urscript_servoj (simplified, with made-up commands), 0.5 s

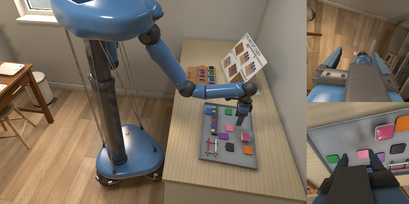R joints 58 30 79 0 -110 -5, 359 -660 913, 0 1 -100, -80 -60 0, 64. L joints 60 -6 137 0 -114 -16, 245 497 962, 14 25 -96, 70 -71 -8, 94. Torso joints 697. Base. Camera -569 -1019 1840, 48 57 -67, 76 -65 -1
right: servoj([1.0128, 0.5269, 1.3810, 0.0030, -1.9151, -0.0820])
right: rq_move(81)
left: servoj([1.0406, -0.1080, 2.3908, -0.0017, -1.9925, -0.2745])
left: rq_move(0)
set_torso([0.697])
set_base([0.000, 0.000, 0.0000])

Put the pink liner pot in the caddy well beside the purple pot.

right: servoj([1.1497, 0.6866, 1.0803, -0.0001, -1.7609, -0.2104])
left: servoj([1.0400, -0.1071, 2.3891, -0.0026, -1.9920, -0.2744])
set_base([0.000, 0.000, -0.0002])
